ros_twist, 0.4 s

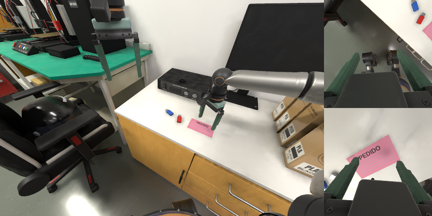R 429 -325 55, -1 -2 -100, -98 -19 1, 80. L 474 10 314, 0 0 -100, 0 -100 0, 80. Camera 122 -21 468, 73 -18 -66, -25 -97 0

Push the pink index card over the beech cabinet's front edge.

right_twist: {linear: {x: -0.001, y: -0.048, z: -0.045}, angular: {x: 0.00, y: 0.00, z: -0.01}}
right_gripper: {position: 0.080}
left_twist: {linear: {x: 0.000, y: 0.000, z: 0.000}, angular: {x: 0.00, y: 0.00, z: 0.00}}
left_gripper: {position: 0.080}
